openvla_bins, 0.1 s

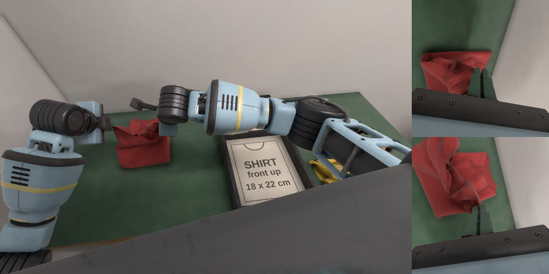R -138 -47 619, -32 11 94, -3 -99 11, 3. L -311 -33 604, -1 4 100, -6 -100 3, 3. Base. Head -15 52. Camera 1399, 0 -61 -79

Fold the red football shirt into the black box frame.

127 124 138 129 128 128 11 126 125 139 128 128 128 13 128 128 128 128 128
